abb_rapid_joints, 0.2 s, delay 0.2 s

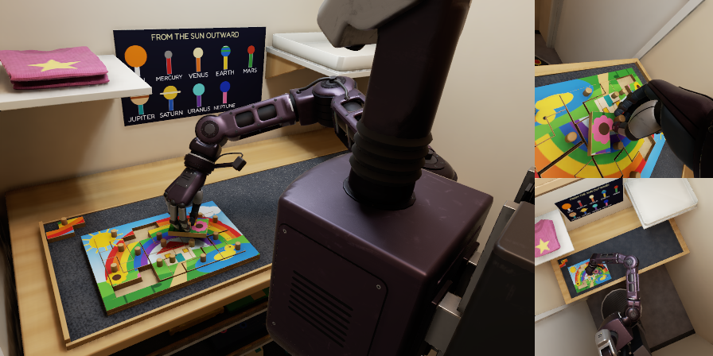R joints 97 42 -113 94 129 -51 -67, 469 -83 74, 0 0 -100, -17 99 0, 6, tips 13 29 104, 20 48 105, 5 48 105, -8 35 52, -18 34 47. Torso joints 624. Base. Camera -74 316 572, 56 -67 -49, -74 -67 7
MoveAbsJ [96.7,41.7,-112.8,94.0,129.4,-51.4,-66.9], vmax, fine, tool0;
g_MoveTo 6.4;
Set_thumb [12.7,29.2,104.1];
Set_index [19.8,48.1,105.4];
Set_middle [5.5,48.3,104.8];
Set_ring [-8.1,34.6,51.8];
Set_little [-18.2,33.7,47.0];
Set_torso [624.4];
Set_base [0.0,0.0,0.0];

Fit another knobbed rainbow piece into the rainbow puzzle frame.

MoveAbsJ [93.2,23.2,-107.8,86.6,131.2,-59.2,-75.3], vmax, fine, tool0;
g_MoveTo 0.0;
Set_thumb [12.5,32.8,103.4];
Set_index [19.3,45.7,104.6];
Set_middle [5.5,47.2,104.4];
Set_ring [-8.1,34.7,51.7];
Set_little [-18.1,33.7,47.0];
Set_torso [625.2];
Set_base [0.0,-0.1,0.0];
